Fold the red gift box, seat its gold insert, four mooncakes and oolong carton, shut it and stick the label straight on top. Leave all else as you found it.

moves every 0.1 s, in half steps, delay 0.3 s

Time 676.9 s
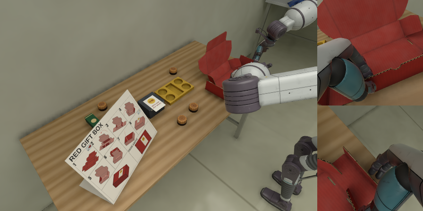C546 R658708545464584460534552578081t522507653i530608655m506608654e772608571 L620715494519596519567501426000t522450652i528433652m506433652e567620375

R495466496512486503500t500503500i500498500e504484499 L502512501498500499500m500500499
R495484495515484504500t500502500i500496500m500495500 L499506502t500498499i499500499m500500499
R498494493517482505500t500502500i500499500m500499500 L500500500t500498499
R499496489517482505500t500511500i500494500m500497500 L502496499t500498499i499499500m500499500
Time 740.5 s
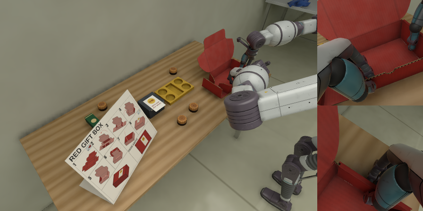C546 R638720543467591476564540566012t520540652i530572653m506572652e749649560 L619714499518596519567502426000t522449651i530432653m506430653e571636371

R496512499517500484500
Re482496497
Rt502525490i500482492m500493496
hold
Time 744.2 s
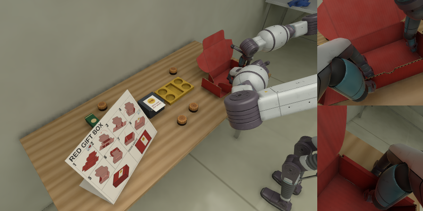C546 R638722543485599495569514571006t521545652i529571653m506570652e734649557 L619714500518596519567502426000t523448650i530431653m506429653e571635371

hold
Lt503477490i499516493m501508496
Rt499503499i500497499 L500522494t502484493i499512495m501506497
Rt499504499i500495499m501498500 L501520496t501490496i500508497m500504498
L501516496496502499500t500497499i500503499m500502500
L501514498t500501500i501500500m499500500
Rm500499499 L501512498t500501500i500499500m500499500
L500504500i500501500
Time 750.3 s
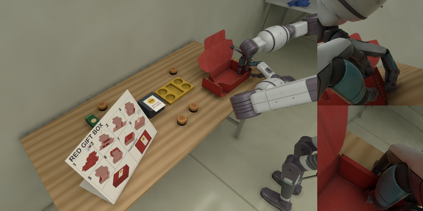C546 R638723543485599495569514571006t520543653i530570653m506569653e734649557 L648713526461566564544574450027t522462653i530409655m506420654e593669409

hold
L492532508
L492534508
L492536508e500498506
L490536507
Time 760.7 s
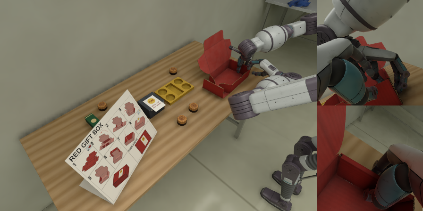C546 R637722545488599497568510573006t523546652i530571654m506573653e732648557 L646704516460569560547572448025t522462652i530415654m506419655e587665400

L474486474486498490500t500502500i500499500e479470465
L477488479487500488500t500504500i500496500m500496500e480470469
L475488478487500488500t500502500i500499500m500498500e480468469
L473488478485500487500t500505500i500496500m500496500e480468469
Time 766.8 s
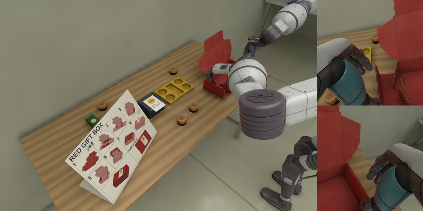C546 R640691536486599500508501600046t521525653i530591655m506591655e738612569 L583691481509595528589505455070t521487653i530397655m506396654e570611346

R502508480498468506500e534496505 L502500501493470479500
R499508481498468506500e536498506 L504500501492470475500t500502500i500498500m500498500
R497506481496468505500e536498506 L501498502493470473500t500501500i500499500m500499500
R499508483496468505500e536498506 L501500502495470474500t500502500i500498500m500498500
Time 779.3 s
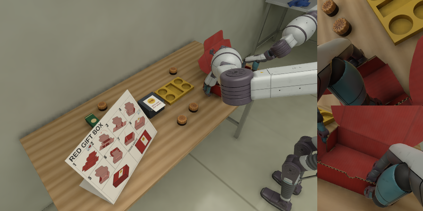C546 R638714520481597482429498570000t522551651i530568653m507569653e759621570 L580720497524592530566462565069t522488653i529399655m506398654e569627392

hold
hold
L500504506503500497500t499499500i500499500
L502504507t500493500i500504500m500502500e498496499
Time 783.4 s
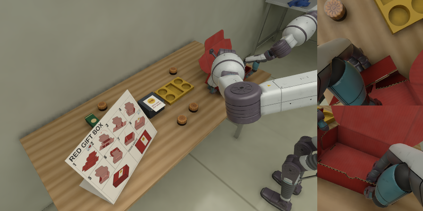C546 R638714520481597482429499570000t522551651i530567653m507569652e759621570 L587709497542571556554431548080t521490653i530389654m505390654e568625370

R498520501 L515486498509498490500t500506500i499496501m501495500
L520486504508494492500
R497520503 L525490507506492493500t501500500i499499500m500498500
R497522503 L532494511504490493500t501491500i500507500m499504500
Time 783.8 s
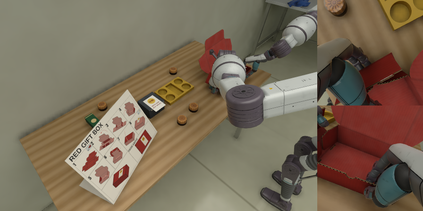C546 R638714520481597482429499570000t522551651i530567653m507569652e759621570 L590706497546565561548424544094t521497653i530382654m506382654e569625365

R497522503 L533498516504488495500t501480500i500514501m499509500
L531504517504490495500t501472499i500520502m500512500
L526506518504492495500t501473498i500519501m500511500
L517508513501494498500t499513500i500500499m500504500
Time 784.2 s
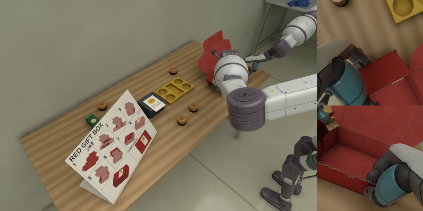C546 R638714520481597482429499570000t522551651i530567653m507569652e759621570 L594704498545561566543421544097t522497653i530380654m506379654e569626364

L510508509498496501500t499519500i500498498m500505500
L508510508495498503500t499518500i500495498e497498518
Re492502500 L506512508495498503500t500503500i500500499m499501501e496498520
L504512507495498505500t500498500i500502500
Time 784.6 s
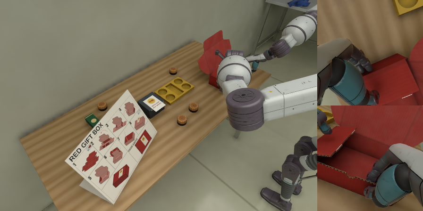C546 R638714521481597482429499570000t522551651i530567653m507569652e758621570 L599704500541559569539420545059t522473653i530397656m506390654e569628365

L503514505493496504500t500492500i500505501m499502501
L501512504493496504500
L501510504493498504500m500503500
L501510504492498506500
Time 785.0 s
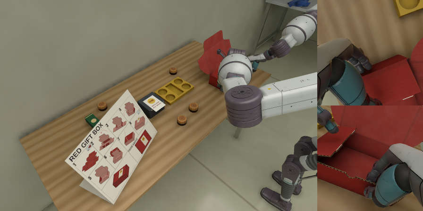C546 R638714521481597482429499570000t522551651i530567653m507569652e758620570 L600705500538563568541423549077t521489653i530394654m506389654e569628369

L499510504492498506500
L497510503492498506500
L497510503492498506500t500497500i500504500m500504500
hold
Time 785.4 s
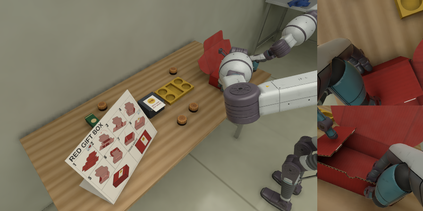C546 R638714521481597482429499570000t522551651i530567653m507569652e758620570 L600707500534568564544428553067t521482653i530398655m506391655e569628373

L497506503t500496500m500504500
Lt500496500i500504500m500504500
hold
Lt500497500i500504500m500504500
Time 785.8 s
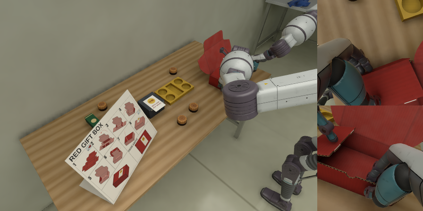C546 R638714521481597482429499570000t522551651i530567653m507569652e758620570 L600708500531573562546432557062t521480653i530400655m506394655e569628377

Lt500497499i500504499m500505499
hold
Lt500505500i500500499m500508500
Lt500503500i500499500m500501500
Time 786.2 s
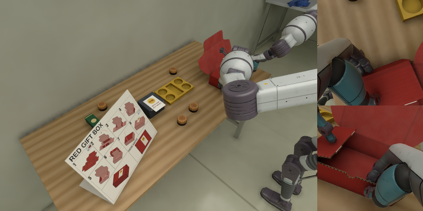C546 R638714521481597482429499570000t522551651i530567653m507569652e758620570 L600709500531573561546432558057t522477653i530403655m506396655e569629377

L498504506492506506500t500496500i500503500m500502500
L500508508485512515500
L499510510480516519500
L500512508480516519500t500497500i500504500e501488556
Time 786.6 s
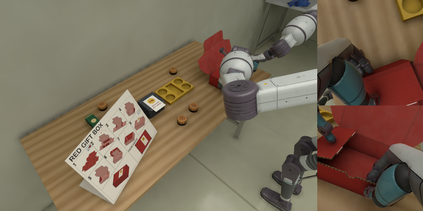C546 R637714521481597482429499570000t522551651i530567653m507569652e758620570 L600709500530573561546432558057t521478653i530404654m506398655e569628377

L500512508480516519500t500497500m500502500e500486558
L500512508480518519500i500503500
L500514506479518521500t500497500i500503500
L500512508479520521500t499497500i500503500m500502500
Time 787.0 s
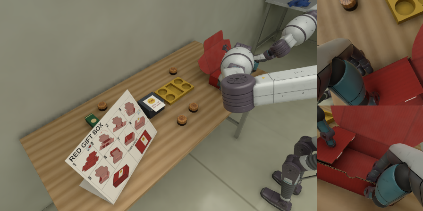C546 R638714521481597482429499570000t522551651i530567653m507569652e758620570 L600710501527583550559445560049t522473653i530407654m506399654e569627386

L500514506481522522500i500503500
L498516506483524522500t499497500i500503500m500502500
L499518504483522522500i500503500m500502500e507490548
L499520504486520521500i500503500
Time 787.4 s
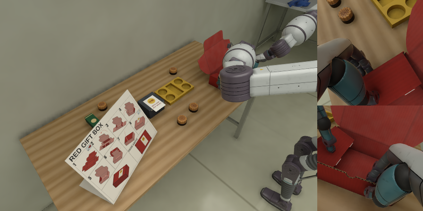C546 R637714521481597482429499570000t522551651i530567653m507569652e758620570 L600712501520592535573462557044t522470653i530409654m506401654e569625397

L497520503488516520500
L495522505489510516500
L491522504492504512500
L491524504493502509500t499496499i500503499m500502499
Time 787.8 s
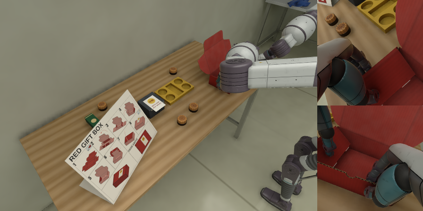C546 R637714521481597482429499570000t522551651i530567653m507569652e758620570 L599714501510597523585480548040t523468653i530411654m506404654e571623406

L491526502496500507500i500503500
L491528504496498505500
L493526504495496505500t501496499i500502500m500501500
L493522504493494502500t501495499i500503499m500502500
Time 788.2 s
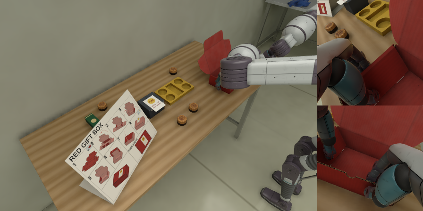C546 R638714521481597482429499570000t522551651i530567653m507569652e758620570 L598718502502599517589491545038t521468653i530413654m506405654e573625411

L492514506491488502500t501494499i500503499e509504526
L490508507491484502500t501494499i500503499m500502500e510502530
L489504509491484502500t501493499i500503500
L490504507492486500500t501491499i500503500m500502500
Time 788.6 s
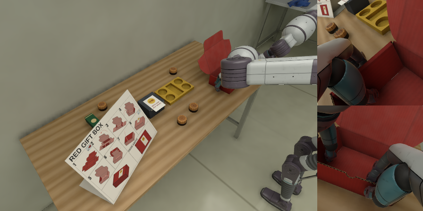C546 R637714521481597482429499570000t522551651i530567653m507569652e758620570 L597722502499599514587494548034t522466652i530416654m506407654e574627415

L491504504494488498500t502490498i500504499m500502500
L491504502498490499500t503488498i500505499m500503500
L490504499500492500500t503487497i500505499m500503500
L490504499500492500500t504485497i500505499
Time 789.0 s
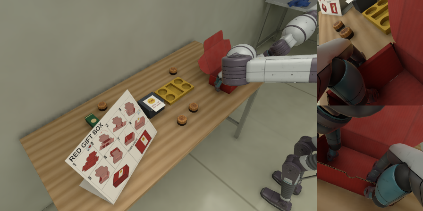C546 R637714521481596482429499570000t523551651i530568653m507569652e758620570 L596722503498600508582497557031t520465652i529418654m506409654e576628419

L488504499t504484496i500506499m500503500
L488504497500494500500t505482496i500507499
Lt505481495i500507498m500502499
R502520501499500498500 L488504497t506480495i500507498
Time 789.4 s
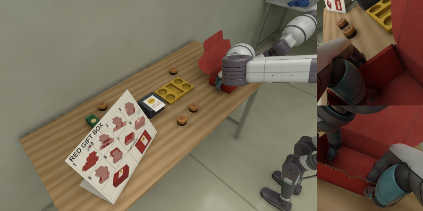C546 R637714521481596482429499570000t523551651i530568653m507569652e758620570 L596722503498600508579497561029t519465653i529420653m506412653e576629420

Lt506479494i500507498m500501499
Lt506478494
R502522501 Lt506477493i500508497m500501500
Lt507476493
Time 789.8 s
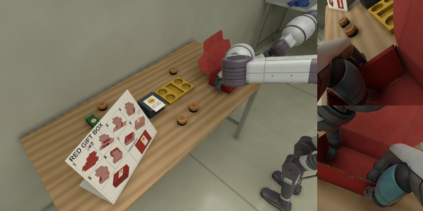C546 R637714521481596482429499570000t523551651i530568653m507569652e758620570 L596722503498600508577496563027t519465653i530421653m506415653e576629419

L488504497500498500500t507475493i499509497m500502500
L487502496507496491500t507475492i499510497
L485500494516494482500t507474492
L484498491522496475500t507473492i500511497e476496429
L484496491524496474500t507471491i500513497m500503500e478494423
L484494491524496474500t507470490i500514497e481496422
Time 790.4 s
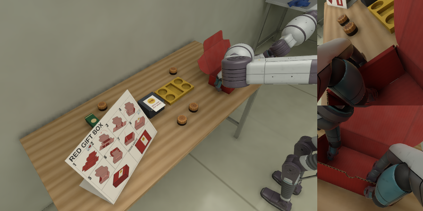C546 R637714521480596482429499570000t523551651i530568653m507569652e758620570 L595722503504599513575488565024t520464653i529421653m507417652e575630415

L485494494522498473500t506469489i500514496m500503499
L485496494519500478500i500515495
L487496494515500485500t505468488i499516494
L490498497505500495500m500501500
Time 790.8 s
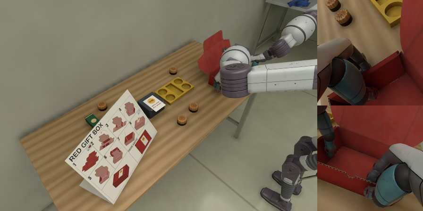C546 R637714520481596482429499570000t523551651i530568653m507569652e758620570 L595721502519594527571468563022t522463653i530422654m507420652e572629404

L494502500495500505500t505466487
L497504503485500515500t505465486i500516495m500501500
L499508504479500521500
L499512504476500525500e515496571
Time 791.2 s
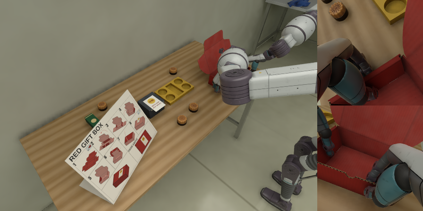C546 R637714520481596482429499570000t523551651i530568653m507569652e758620570 L594721502526591532568459561021t522463653i529422653m507421651e570630396

L499516504476500526500i500519494m500502499e517498571
L496518501484500518500e514502547
L492518498492500508500t503470488i500521492
hold
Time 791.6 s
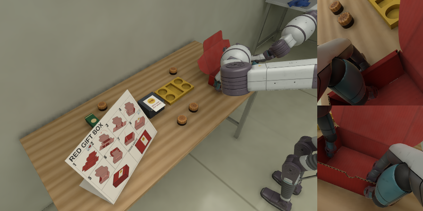C546 R637714520480596482429499570000t523551651i531568653m507569653e757620570 L595721503512597520573478565019t522460652i529421654m507421652e573629407

hold
L489514495504500495500t504468488i501522492
L488510492512500487500t504467486i501523491
L488506492515500483500t504466486m500504498
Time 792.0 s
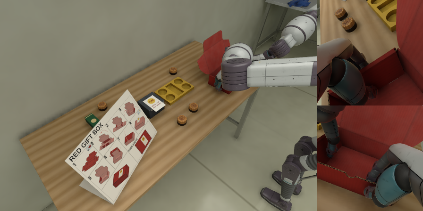C546 R637714520480596482429499570000t523551651i531568653m507569653e757620570 L595721503507599516574484566019t522459652i528420654m506420652e574629413

L487502494516500482500m500504499
L489498495518502482500
L489494495518502482500
L490494497512500487500
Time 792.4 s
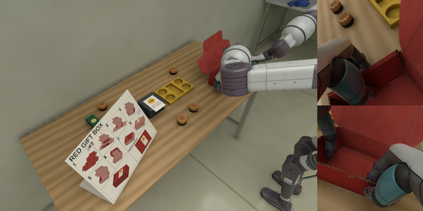C546 R637714520480596482429499570000t523551651i531568653m507569653e758620570 L595721502517595525571471564019t522461652i530421654m507421651e572630404

L494496500506500493500
Lt505466485i499523492m500505499
L496498501
Lt504473488i499524491m500505498
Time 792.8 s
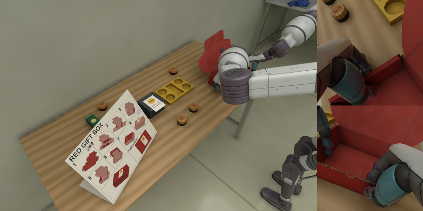C546 R637714520481596482429499570000t523551651i531568653m507569652e758620570 L594721502525591532568460561013t521456651i530423653m507422651e571630397

Li500523491m500505498
hold
hold
hold
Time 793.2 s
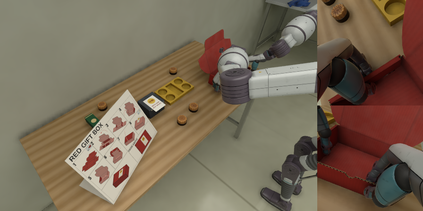C546 R637714520481596482429499570000t523551651i531568653m507569652e758620570 L594721502525592532568461561007t521451650i529424653m506424651e571630397

L497502503495502505500t504475489i498520493m500504499e500490516
L499504504487502515500t503481493i498516495m500501500
L501508504484502518500t502486495i499512496m500499500
L501510504482500518500t502489497i500510497m500497501
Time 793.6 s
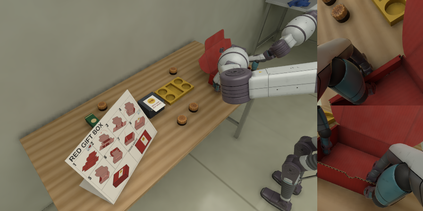C546 R637714520481596482429499570000t523551651i531568653m507569652e758620570 L594721502524592531568461562007t522452650i531424653m506424651e571630397

L501512502483500516500t501492497i500509497
L501514502485500517500t501493498i500508498m500496502
Lt501494498i500506498
Li500504499
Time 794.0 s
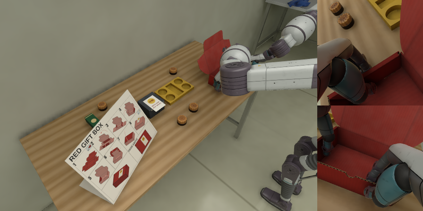C546 R637714521481596482429499570000t523551651i531568653m507569652e757620570 L594722502510598518573480565007t522452651i530426653m506422652e573629409

Li500505499m500501500
Lm500501500
R506520502t502524490i499483493 Lt500494499i500504499
R504518501t501518493i499488495m499495498
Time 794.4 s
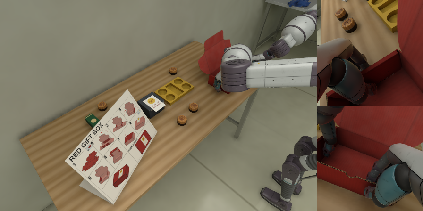C546 R637714520481596482429499570000t523551651i531568653m507569652e757620570 L594722502506599515574486566009t522453651i530427653m506420653e574630413

R502516501t500511496i499492497m499497499
R502514501t500504499i499497499m500499500 Lt500493498
R502510501499498498500t500500499i500499500m501500500
R500508500t500500499i500500499m501500500
R499504498i500499500
R499500498i500499500
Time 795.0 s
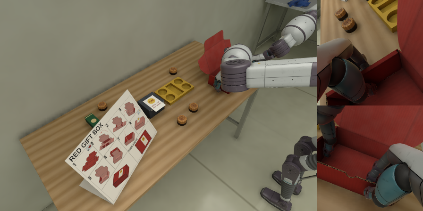C546 R637714521481596482429499570000t523550651i531569654m506570653e757620570 L594723502506599515574486566009t522453652i530427653m506421653e574630413

R497494497t500498500i500502500m500503499 L500508500500502500500
R495480496t499492501i500507500m500508500
R493464494t499494502i499505500m500505501
R492444492504500501500t499492501i499506500m499505501e493468504
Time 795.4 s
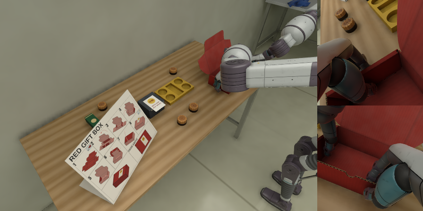C546 R637714520482597481428500570002t523548651i531570654m507571653e757620570 L594723502505599515574486566009t522453652i530427653m506421653e574630413

R491434487507500504500t499492501i500506500m499506501e488464505
R489440480512500508500t500491501i500507501m499507501
R493462473520502512500i500505501
R494480469527502516500 L502506501
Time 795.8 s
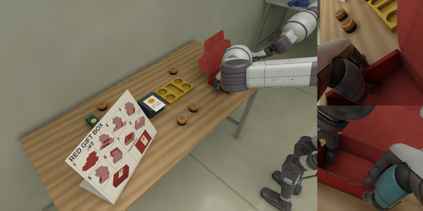C546 R635703519480597484428497570019t522539652i530578654m506579654e756614571 L594723502505599515574486566009t522453652i530427653m506421653e574630413

R495496465532502519500t500499500e460542489
R495502465536502520500e450550486
R494504463535504522500e445554482
R494506461533504522500e442558477
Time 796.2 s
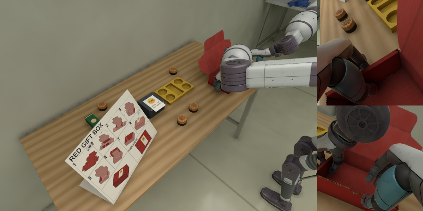C546 R634697514470595500430478568030t522533653i530583655m506584654e751618570 L594723502505599515574486566009t522453652i530426653m506421653e574630413

R490506462533502522500e437558474
R480514453531502521500e422564466
R466520443528502520500e409570456
R447524429524502519500e395570443
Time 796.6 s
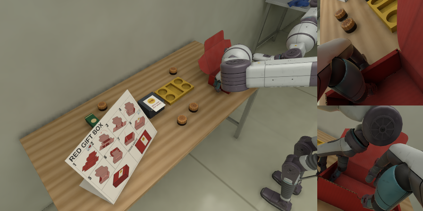C546 R632697508458588521436455563030t522533653i530583655m506584655e743626567 L594723502505599515574486566009t522453652i530426653m506421653e574630413

R436532424520502518500e409586433
R436532432517500515500e435590434 Lt501493498
R445530451513500512500e455570446
R458524480508500508500e467534468
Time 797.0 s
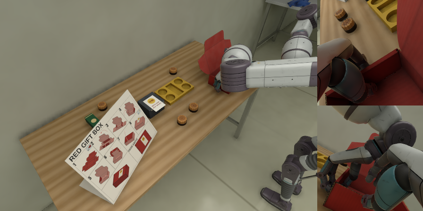C546 R622701494446575537446434552030t522533653i530583655m506584655e721643555 L594723502505599515574486566009t522453652i530426654m506421653e574630413

R466520503
R472520517
R478516521
R485508515
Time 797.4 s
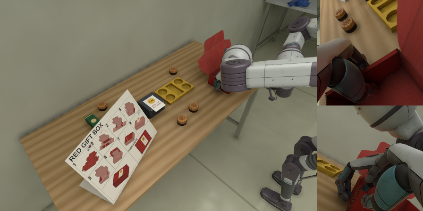C546 R613705489442569542450428548030t522533653i530583655m506584655e714652548 L594723502505599515574486566009t522453652i530426654m506421653e574630413

hold
L500506500500500500500
hold
hold
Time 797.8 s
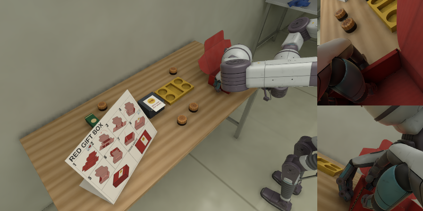C546 R609707492442569542450428548030t522533653i530583655m506583654e714653547 L594723502506599514574486566009t522452652i530426654m506421653e574630413

R499506504
R498512506e498498499
R499516504
R498514501
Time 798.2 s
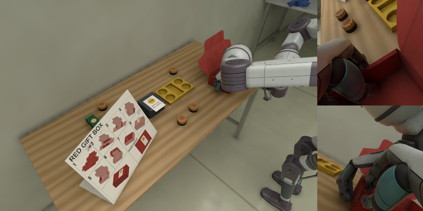C546 R609707492441569542450428548030t522533653i530583655m506583654e714653548 L594723502505599514574486566009t522452652i530426654m506421653e574630413

R499518502
R499518502
R499520502
R499524502 L500504500
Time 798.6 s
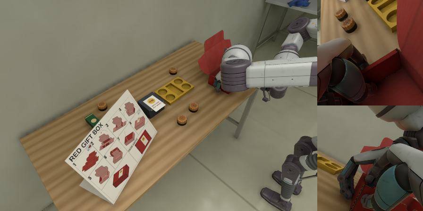C546 R609710492441569542450428548030t522533653i530584655m506584654e714654547 L594723502505599514574486566009t522452652i530426654m506421653e574630413

R497528503i500496499e497506495
R497532503i500494499
R496534505i499491499
R496538507i499488499
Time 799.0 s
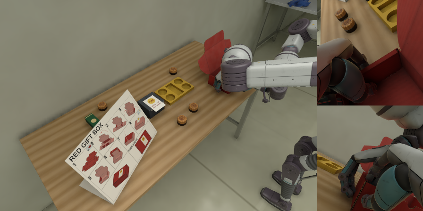C546 R609712492440568542451427548033t522533653i530589655m506584654e714655547 L594723502505599514574487566009t523453652i530426654m506421653e574630413

R493540510i499485498
R493542510i500480497
Ri500476496 Lt500493498
Ri499472496 Li499506499
